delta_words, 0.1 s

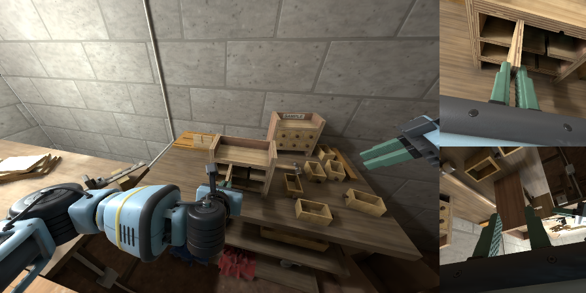R 372 233 281, -54 79 29, -48 -1 -88, 32. L 21 365 314, 22 47 85, 97 -1 -24, 9. Base. Head -1 35. Camera 1328, 0 57 82, 100 0 0

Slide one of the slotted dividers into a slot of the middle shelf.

R right 0 L right 1 away 2 tipaway 0 close 1 B500500500
